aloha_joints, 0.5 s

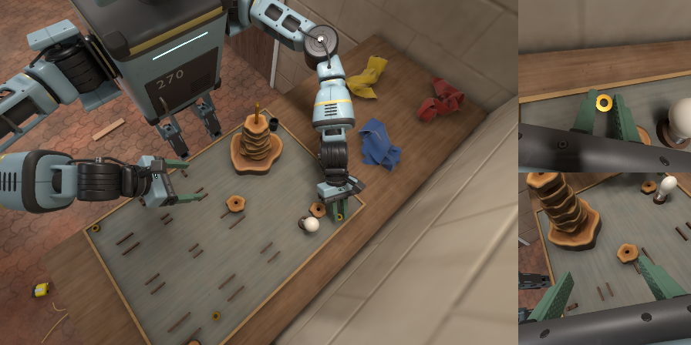R joints 127 70 -107 122 -60 49 -34, 424 -194 204, 18 68 -71, 97 -25 0, 87. L joints 108 16 -119 57 -100 25 36, 745 111 46, 66 -27 -70, -38 -93 0, 21. Torso joints 476. Base. Camera 706 -228 794, -29 29 -91, 64 76 4
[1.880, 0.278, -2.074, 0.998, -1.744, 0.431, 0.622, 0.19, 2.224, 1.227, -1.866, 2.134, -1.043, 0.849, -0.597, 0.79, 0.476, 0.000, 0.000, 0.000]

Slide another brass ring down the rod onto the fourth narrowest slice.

[2.081, 0.497, -2.053, 1.423, -1.623, 0.472, 0.411, 0.00, 2.227, 1.229, -1.864, 2.135, -1.042, 0.851, -0.597, 0.79, 0.475, 0.000, 0.000, 0.000]
